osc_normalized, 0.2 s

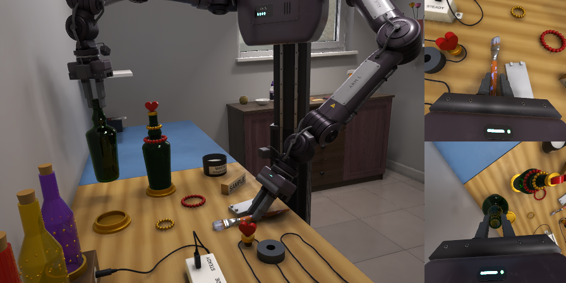R 564 -404 308, -5 -1 -100, -29 96 0, 26. L 506 57 18, 46 -44 -77, -70 -72 0, 20. Base. Camera 1203 327 429, -84 -47 -27, -47 88 -6

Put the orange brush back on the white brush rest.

[0.000, 0.000, 0.000, 0.000, 0.000, 0.000, 1.00, -0.042, 0.057, 0.112, 0.000, 0.000, 0.000, 0.64, 0.000, 0.000, 0.000]
